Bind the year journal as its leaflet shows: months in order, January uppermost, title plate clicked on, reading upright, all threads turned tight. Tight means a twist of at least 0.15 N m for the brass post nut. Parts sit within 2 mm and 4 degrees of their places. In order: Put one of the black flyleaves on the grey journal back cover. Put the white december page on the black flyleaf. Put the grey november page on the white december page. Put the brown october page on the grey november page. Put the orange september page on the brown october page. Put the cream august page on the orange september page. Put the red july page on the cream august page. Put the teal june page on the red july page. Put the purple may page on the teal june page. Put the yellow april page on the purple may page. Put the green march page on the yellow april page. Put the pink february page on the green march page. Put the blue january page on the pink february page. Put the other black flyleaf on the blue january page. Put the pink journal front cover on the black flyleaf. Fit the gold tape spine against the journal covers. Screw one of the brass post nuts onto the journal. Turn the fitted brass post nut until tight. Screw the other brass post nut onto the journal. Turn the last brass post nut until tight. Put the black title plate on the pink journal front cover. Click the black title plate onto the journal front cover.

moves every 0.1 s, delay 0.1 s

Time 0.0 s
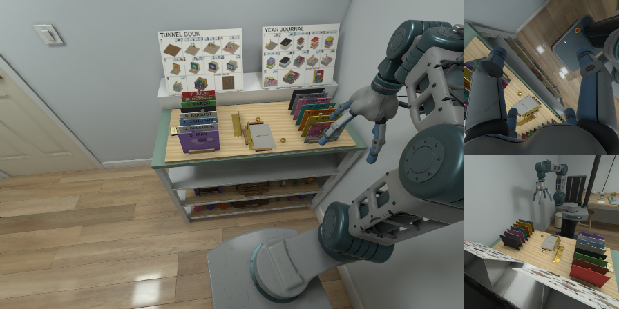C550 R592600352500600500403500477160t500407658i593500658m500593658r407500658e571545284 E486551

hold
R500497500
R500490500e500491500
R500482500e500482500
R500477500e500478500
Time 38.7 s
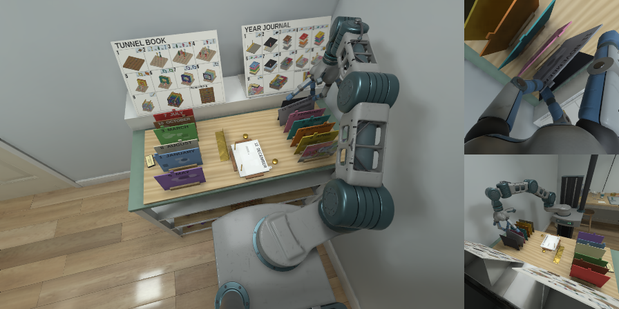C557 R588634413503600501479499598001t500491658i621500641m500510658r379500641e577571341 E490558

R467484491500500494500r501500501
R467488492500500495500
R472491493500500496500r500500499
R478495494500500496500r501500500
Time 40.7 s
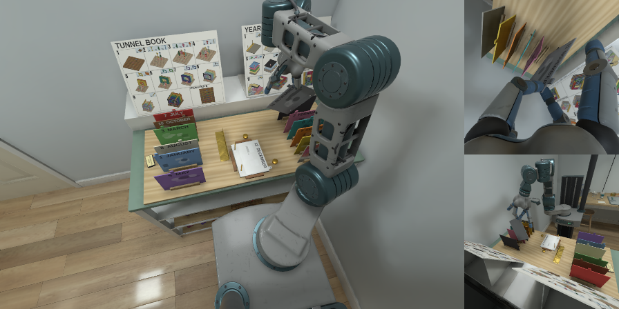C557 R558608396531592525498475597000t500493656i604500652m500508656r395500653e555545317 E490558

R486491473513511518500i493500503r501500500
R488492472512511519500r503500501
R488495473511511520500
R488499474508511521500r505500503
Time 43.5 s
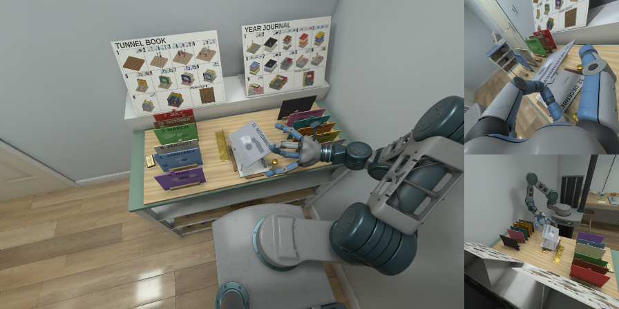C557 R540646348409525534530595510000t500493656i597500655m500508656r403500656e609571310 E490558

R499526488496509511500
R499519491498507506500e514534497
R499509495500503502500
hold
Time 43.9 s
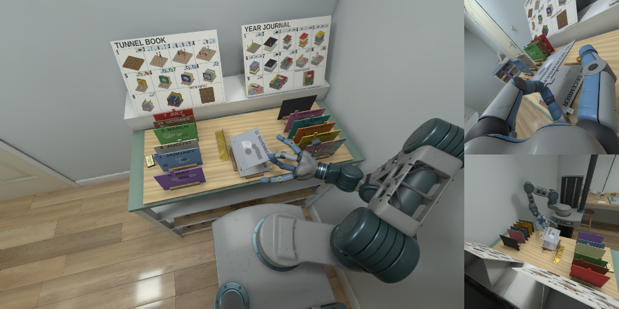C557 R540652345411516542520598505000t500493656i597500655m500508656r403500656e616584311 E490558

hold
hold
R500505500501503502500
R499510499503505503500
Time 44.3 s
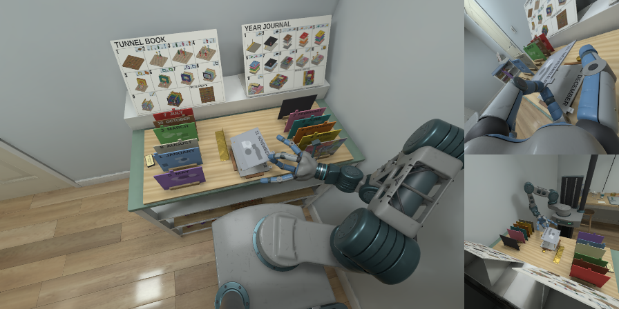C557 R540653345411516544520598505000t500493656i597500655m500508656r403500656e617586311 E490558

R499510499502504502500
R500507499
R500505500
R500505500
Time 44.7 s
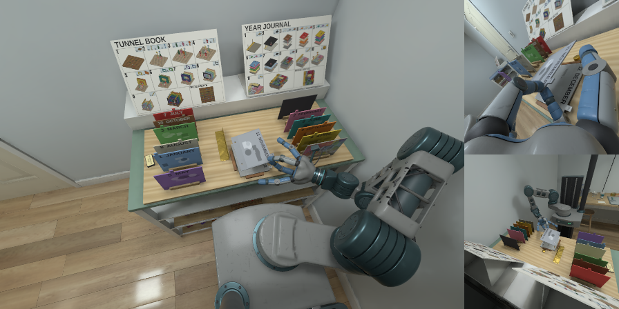C557 R539657344413513547518598506000t500493656i597500655m500508656r403500656e619592311 E490558

R500505500
R500505500
R500503500
hold
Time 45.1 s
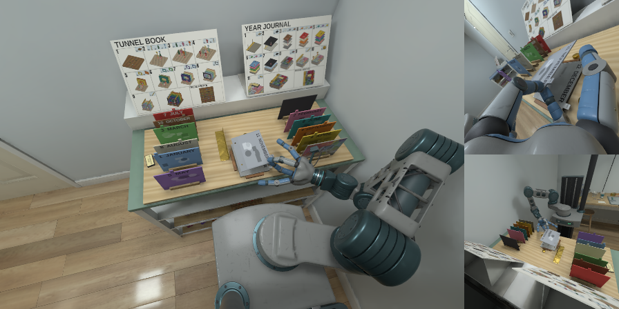C557 R539658344413513547518598506000t500493656i597500655m500508656r403500656e619594312 E490558

hold
R500501500501501499500t500519488i500500501m500470478
R500503500t500514492i499500501m500477485
R500506500501500498500t500510494m500482488
R500510500501500496500t500508495m500485491
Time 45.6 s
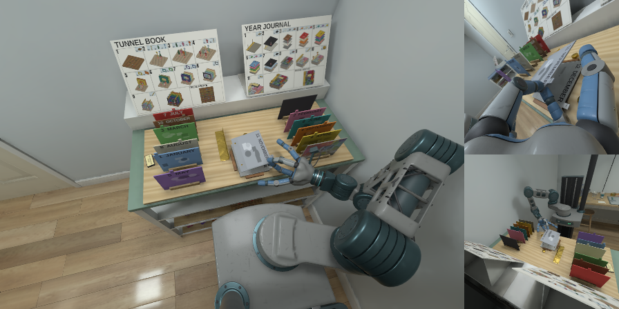C557 R539659344413514548519598507000t500492656i597500656m500508656r403500656e619594312 E490558

R500511500501500495500t500507496m500488493
R500510500501500496500t500506497m500490494
R500507500501500497500t500505498i501500500m500491496
Rt500504498m500492496
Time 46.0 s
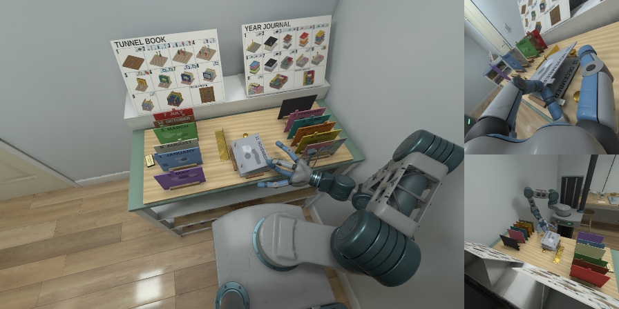C557 R539664344414518548525596508000t500492657i596500656m500509656r403500656e619596312 E490558

Ri502500499m500493496r499500499
Rt500504498i502500498m500493496r498500499
Rt500503499i502500499m500495498
R500499500499500499500t500501499i501500500m500498499r499500500
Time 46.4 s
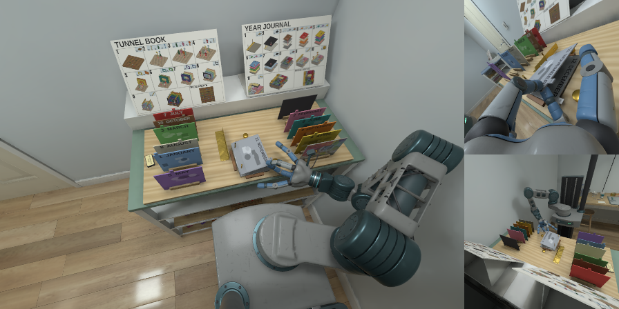C557 R539664344414519548526596509000t500491657i598500655m500509657r402500655e619595312 E490558

R500500500498500496500t500499500i499500501m500501500r501500501
R499502500495500491500t500497500m500503500r502500501
R500504500493500488500t500495500m500505500e481464498
R503504498493500487500t500492500i512500493m500507500r488500493e478463490
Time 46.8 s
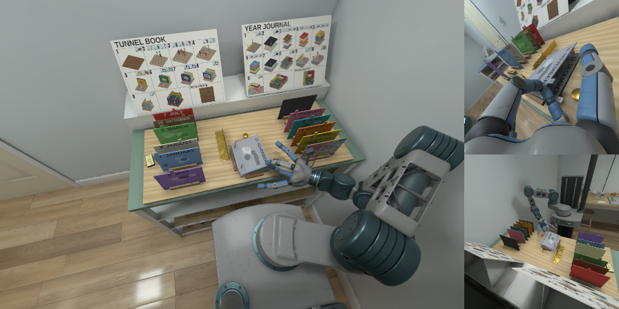C557 R539665344416529547534594504003t500489657i598500656m500511657r402500656e614586312 E490558

R506504496493500487500t500494500i518500489r480500488e480466486
R509502495494500489500i520500487r479500487e482468485
R510498495495500491500i514500490r486500490e486471484
R509494495496500491500i510500492r491500493e484470482
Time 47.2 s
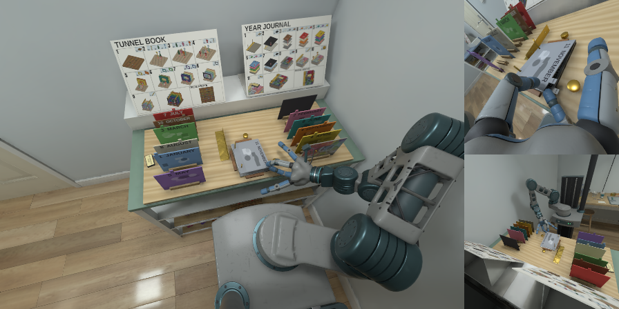C557 R542667343423547543550587495016t500482657i615500645m500518658r384500645e607572306 E490558

R505491498497498492500i506500494r494500495e481471483
R493486510502490494500i504500496r496500496e477480493
R481482523508481495500e476488510
R472481530511477496500e477493522
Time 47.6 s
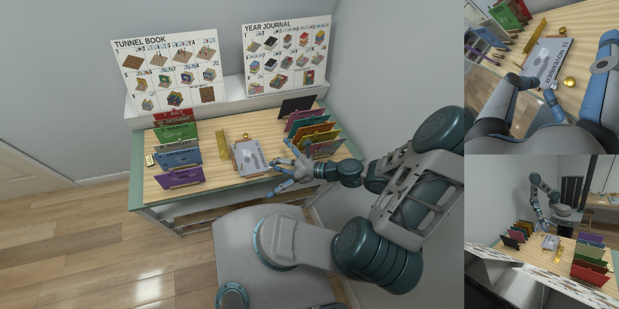C557 R542662345424555536559581500016t500482657i623500639m500518657r377500639e597563304 E490558

R468481532512476497500r499500499
R466480531513477497500
R463480531514478496500i501500500
R460481531515478496500
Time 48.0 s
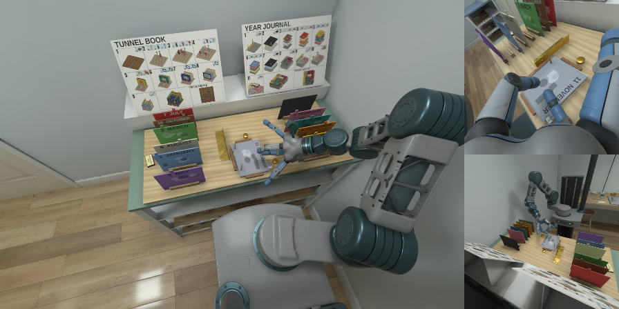C557 R528654357418554518557574535016t500482657i623500638m500518657r376500638e588561315 E490558

R459482532516479496500
R458482532516479496500
R457482530515479496500
R456483529515479495500
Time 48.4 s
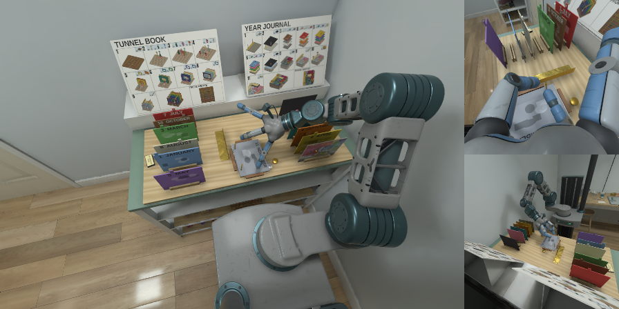C557 R510646371418558503544559568016t500482657i624500638m500518657r376500638e576561327 E490558

R457484527516480495500e472505523
R457485526516480495500e472507522
R457486524516480494500
R457488523516480494500
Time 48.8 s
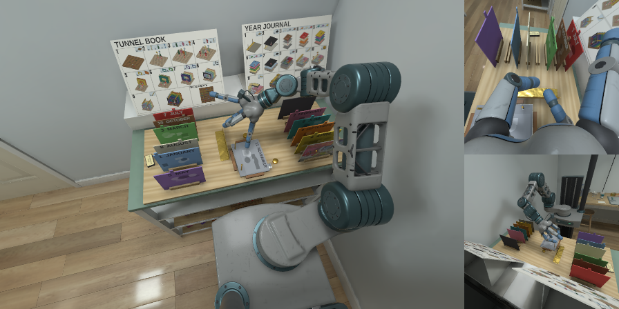C557 R492639382424565493523538590016t500482657i624500638m500518657r376500638e564564338 E490558

R457489521516480494500
R458489520516481493500
R458491519516481493500
R459497517515482494500
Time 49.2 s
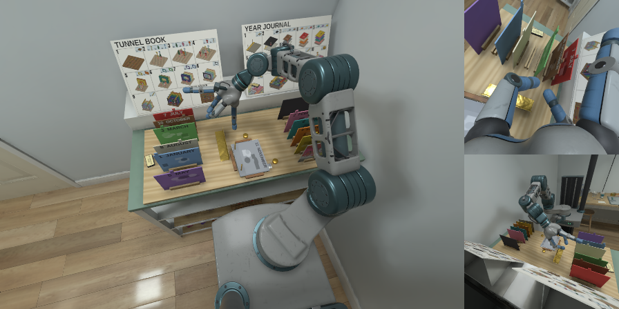C557 R475635391435575488497514599016t500482657i624500638m500518657r376500638e548567348 E490558

R462505514512485495500
R473517507507491496500e476515511
R484526501503497498500e488515503
R492525499
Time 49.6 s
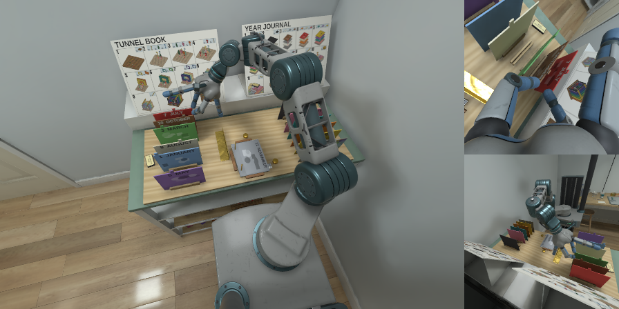C557 R461640396443581486478501598016t500482657i624500638m500518657r376500638e538573354 E490558

R495520499
R497512499
hold
hold
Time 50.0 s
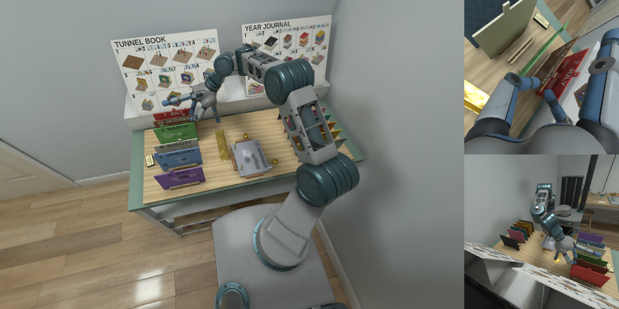C557 R459646396443581487479501598016t500482657i624500638m500518657r376500638e537575354 E490558

hold
Rt500505500m500495500
hold
Rm500495500
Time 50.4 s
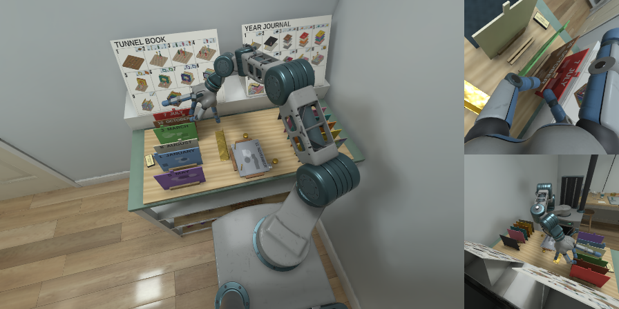C557 R459646396443581487479501598010t500486657i624500638m500515658r376500638e537575354 E490558

Rt500505500m500495500
Rt500505500m500495500
Rt500505500m500495500
R500498500t500505500m500495500
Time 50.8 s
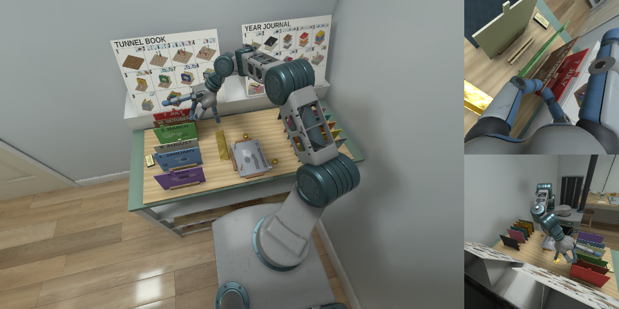C557 R459646396443581487479501598001t500491658i624500638m500510658r376500638e537575354 E490558

R503489501t500508495i499500501m500487492r501500501
R509479502500500501500t500516489i496500504m500474482r504500504
R521471504500500502500t500522483i493500506m500465471r507500506
R533470507499500503500i493500506m500467473r507500506
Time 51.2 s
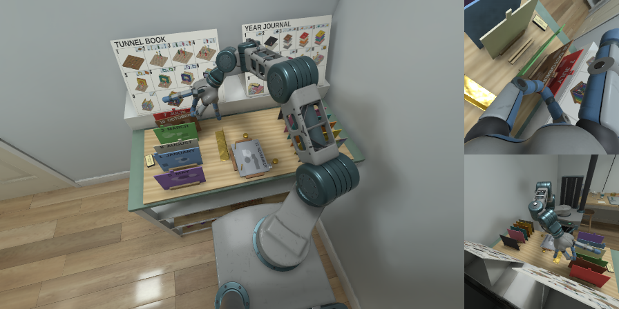C557 R463639397442580488479500598000t500492656i621500641m500508657r379500641e540571354 E490558

R547477510499500504500t500522485i493500506m500467474r507500506
R556486511497501505500i493500505r507500505e536501505
R560492506493506507500i493500505r507500505
R558495499489511509500i493500505r506500504
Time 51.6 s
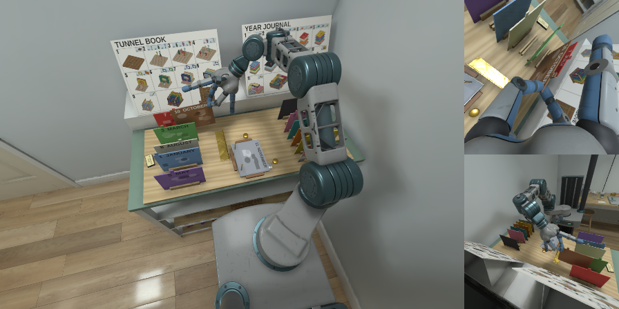C557 R485631400435575487483503599000t500493656i613500647m500508657r388500648e555570354 E490558

R549496491485515509500i493500505r507500505
R539497487484517509500i493500504r507500504
R531497485484517508500i497500502r505500503
R527497484483517508500m500467474r501500500
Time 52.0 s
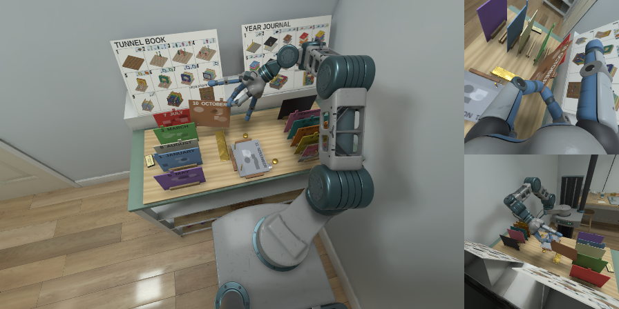C557 R503630395423563489506524597000t500493656i605500652m500508657r395500653e570567347 E490558

R524497483483518508500i498500501r502500501
R523498483483518507500i499500500r503500501
R522498481484517507500r504500502
R521499481484517508500i498500501r504500502
